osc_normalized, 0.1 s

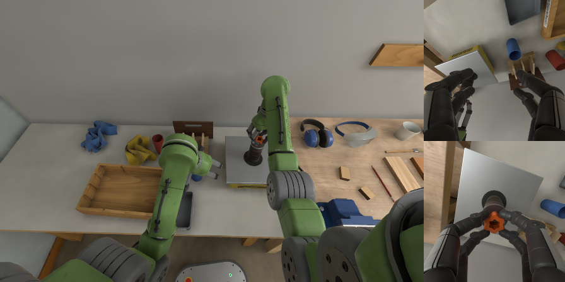R 566 -265 151, 0 1 -100, -18 98 1, 15, tips 19 -15 146, 18 16 146, -18 15 146, -18 -16 146. L 442 -25 199, 37 -23 -90, 52 85 0, 72, tips 18 44 147, 18 -44 147, -18 -44 147, -18 44 147. Base. Camera 108 -10 791, 59 -8 -80, -13 -99 0

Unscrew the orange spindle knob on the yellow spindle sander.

[0.000, 0.000, 0.000, 0.001, 0.009, 0.332, 0.99, 0.000, 0.000, 0.000, 0.000, 0.000, 0.000, 0.000, 0.000, 0.000, 0.000, 0.000, 0.000, 0.000, 0.000, 0.000, 0.000, 0.000, 0.000, -0.14, 0.000, 0.000, 0.000, 0.000, 0.000, 0.000, 0.000, 0.000, 0.000, 0.000, 0.000, 0.000, 0.000, 0.000, 0.000]
